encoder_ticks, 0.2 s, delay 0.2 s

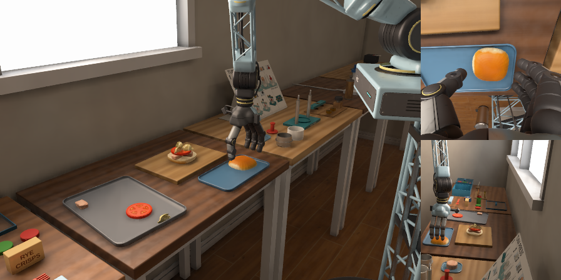R joints -14 58 -33 125 86 28 30, 535 -132 66, 0 0 -100, -52 -86 0, 104, tips 0 -65 176, 30 62 178, 0 62 178, -30 62 178. Torso joints 733. Base. Camera 379 1153 606, 20 -91 -36, -98 -21 0
1886,2704,1667,3471,3028,2366,2394,104,0,-65,176,30,62,178,0,62,178,-30,62,178,733,0,0,2048

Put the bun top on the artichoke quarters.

1900,2739,1690,3455,3085,2358,2348,104,0,-65,176,30,62,178,0,62,178,-30,62,178,733,0,0,2048
